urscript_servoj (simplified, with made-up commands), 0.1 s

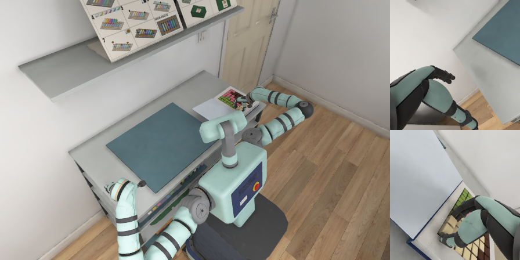R joints 93 139 -94 121 118 -43 9, 381 -517 46, 0 0 -100, 100 0 0, 40, tips 13 13 104, 18 65 105, 3 65 105. L joints -28 84 88 128 137 -117 73, 338 419 197, 0 0 -100, -100 -10 0, 81, tips 13 10 103, 18 -89 104, 3 -90 105. Torso joints 136. Base. Camera -195 570 1134, 44 -51 -74, -73 -68 3
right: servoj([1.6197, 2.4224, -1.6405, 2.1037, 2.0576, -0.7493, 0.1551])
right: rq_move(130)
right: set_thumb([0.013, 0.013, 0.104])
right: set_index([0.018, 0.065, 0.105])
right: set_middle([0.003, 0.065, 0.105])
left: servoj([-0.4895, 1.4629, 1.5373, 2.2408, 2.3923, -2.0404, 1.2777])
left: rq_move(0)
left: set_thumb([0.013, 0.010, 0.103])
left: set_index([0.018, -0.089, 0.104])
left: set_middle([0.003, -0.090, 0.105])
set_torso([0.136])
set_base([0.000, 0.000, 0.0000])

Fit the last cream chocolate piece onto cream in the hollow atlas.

right: servoj([1.6176, 2.4215, -1.6420, 2.1061, 2.0523, -0.7451, 0.1576])
right: rq_move(177)
right: set_thumb([0.013, 0.017, 0.104])
right: set_index([0.018, 0.063, 0.105])
right: set_middle([0.003, 0.064, 0.105])
